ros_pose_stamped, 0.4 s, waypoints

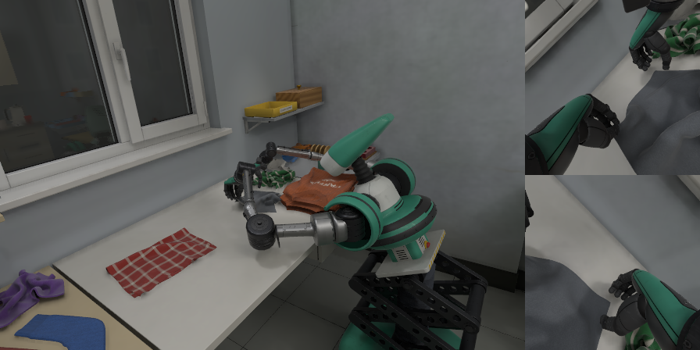R 782 -47 820, 2 1 -100, 98 20 2, 43, tips 15 18 124, 21 76 125, 4 76 125, -13 77 122, -28 78 109. L 725 141 843, 16 -4 -99, -94 30 -17, 0, tips 17 -46 122, 22 -58 126, 4 -51 124, -13 -50 121, -28 -53 109. Base. Camera -246 1109 1442, 60 -72 -35, -79 -61 -9
right_pose: {position: {x: 0.7816, y: -0.0470, z: 0.8201}, orientation: {x: 0.634, y: 0.773, z: 0.009, w: 0.006}}
right_gripper: {position: 0.0433}
right_thumb: {thumb_x: 0.0153, thumb_y: 0.0178, thumb_z: 0.1245}
right_index: {index_x: 0.0210, index_y: 0.0763, index_z: 0.1254}
right_middle: {middle_x: 0.0038, middle_y: 0.0759, middle_z: 0.1253}
right_ring: {ring_x: -0.0128, ring_y: 0.0768, ring_z: 0.1218}
right_little: {little_x: -0.0280, little_y: 0.0780, little_z: 0.1093}
left_pose: {position: {x: 0.7251, y: 0.1411, z: 0.8426}, orientation: {x: -0.586, y: 0.806, z: -0.063, w: 0.054}}
left_gripper: {position: 0.0000}
left_thumb: {thumb_x: 0.0169, thumb_y: -0.0459, thumb_z: 0.1218}
left_index: {index_x: 0.0221, index_y: -0.0576, index_z: 0.1256}
left_middle: {middle_x: 0.0040, middle_y: -0.0513, middle_z: 0.1236}
left_ring: {ring_x: -0.0127, ring_y: -0.0498, ring_z: 0.1212}
left_little: {little_x: -0.0280, little_y: -0.0526, little_z: 0.1093}
base: {forward: 0.0000, left: 0.0000, turn_left: 0.000}

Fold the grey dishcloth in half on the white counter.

right_pose: {position: {x: 0.7906, y: -0.0440, z: 0.7991}, orientation: {x: 0.632, y: 0.775, z: 0.011, w: 0.009}}
right_gripper: {position: 0.0432}
right_thumb: {thumb_x: 0.0154, thumb_y: 0.0178, thumb_z: 0.1245}
right_index: {index_x: 0.0209, index_y: 0.0756, index_z: 0.1254}
right_middle: {middle_x: 0.0038, middle_y: 0.0756, middle_z: 0.1252}
right_ring: {ring_x: -0.0128, ring_y: 0.0770, ring_z: 0.1219}
right_little: {little_x: -0.0279, little_y: 0.0774, little_z: 0.1093}
left_pose: {position: {x: 0.7250, y: 0.1411, z: 0.8427}, orientation: {x: -0.586, y: 0.806, z: -0.064, w: 0.053}}
left_thumb: {thumb_x: 0.0188, thumb_y: -0.0669, thumb_z: 0.1108}
left_index: {index_x: 0.0196, index_y: -0.0415, index_z: 0.1192}
left_middle: {middle_x: 0.0041, middle_y: -0.0475, middle_z: 0.1212}
left_ring: {ring_x: -0.0127, ring_y: -0.0497, ring_z: 0.1212}
left_little: {little_x: -0.0279, little_y: -0.0525, little_z: 0.1093}
base: {forward: 0.0000, left: -0.0001, turn_left: 0.000}
